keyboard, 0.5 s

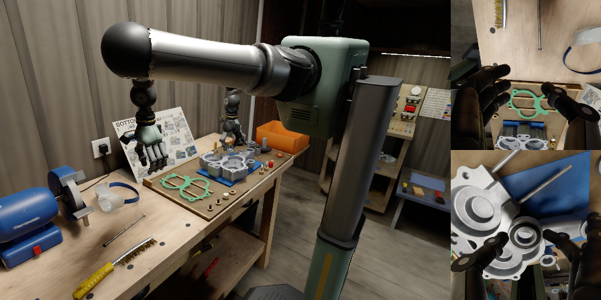R 45 497 1186, 1 100 1, 74 -1 67, 47, tips 0 -34 145, 23 86 142, 0 31 146, -23 88 141. L -237 400 761, 1 100 0, -79 1 61, 42, tips 0 31 144, 23 -30 146, 0 -29 146, -23 -29 146. Base. Camera 632, 2 40 92, 100 -4 0

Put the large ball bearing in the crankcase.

R> a59 f2 s24 q28 x15
